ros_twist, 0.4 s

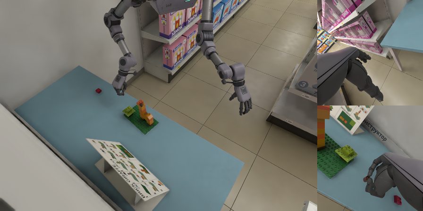R 168 -458 96, 0 0 -100, 52 -85 0, 0, tips 15 35 109, 21 53 110, 5 44 66, -12 42 59, -27 39 54. L 621 139 162, 0 0 -100, -100 0 0, 96, tips 15 12 123, 26 -105 124, 5 -106 125, -16 -106 122, -40 -102 103. Base. Camera 1127 -544 1121, -58 21 -79, 39 92 -4

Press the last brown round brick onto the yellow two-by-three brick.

right_twist: {linear: {x: 0.110, y: 0.047, z: 0.134}, angular: {x: -0.02, y: 0.01, z: 0.31}}
right_gripper: {position: 0.001}
right_thumb: {thumb_x: 0.000, thumb_y: 0.005, thumb_z: -0.003}
right_index: {index_x: 0.000, index_y: -0.006, index_z: -0.002}
right_middle: {middle_x: 0.000, middle_y: 0.003, middle_z: -0.008}
right_ring: {ring_x: 0.000, ring_y: 0.002, ring_z: -0.005}
right_little: {little_x: -0.001, little_y: 0.005, little_z: -0.005}
left_twist: {linear: {x: 0.000, y: 0.000, z: 0.000}, angular: {x: 0.00, y: 0.00, z: 0.00}}
left_gripper: {position: 0.096}
left_thumb: {thumb_x: 0.000, thumb_y: 0.000, thumb_z: 0.000}
left_index: {index_x: 0.000, index_y: 0.000, index_z: 0.000}
left_middle: {middle_x: 0.000, middle_y: 0.000, middle_z: 0.000}
left_ring: {ring_x: 0.000, ring_y: 0.000, ring_z: 0.000}
left_little: {little_x: 0.000, little_y: 0.000, little_z: 0.000}
cmd_vel: {linear: {x: 0.000, y: 0.000}, angular: {z: 0.000}}
